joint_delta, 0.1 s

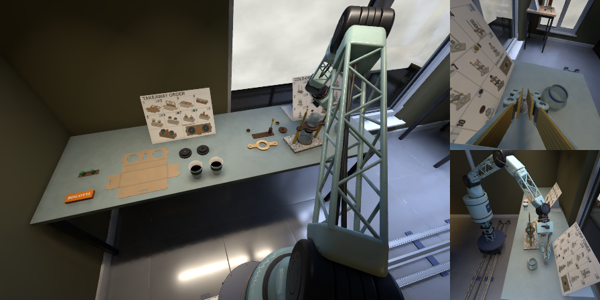R joints 32 65 75 -75 34 -65, 853 -741 113, 7 -69 -72, -99 -10 0, 12. Torso joints 220. Base. Camera 56 191 847, 64 -16 -75, -24 -97 0

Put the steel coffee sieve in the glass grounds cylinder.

R499487508506502493488 B500500500
